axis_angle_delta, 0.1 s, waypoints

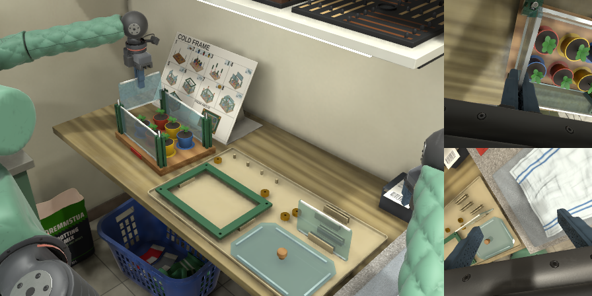R 679 -558 308, 31 14 -94, -27 -94 -23, 110. L 713 519 185, 0 0 -100, -3 -100 0, 3. Base. Camera -43 -835 920, 53 64 -55, 77 -64 0

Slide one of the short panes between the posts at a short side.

right position: 0.0 0.0 0.0
left position: 0.0 0.0 -6.0; rotation: -0.35 -0.93 -0.06 0.1; gripper: 0.0
base: 0.0 0.0 0.0
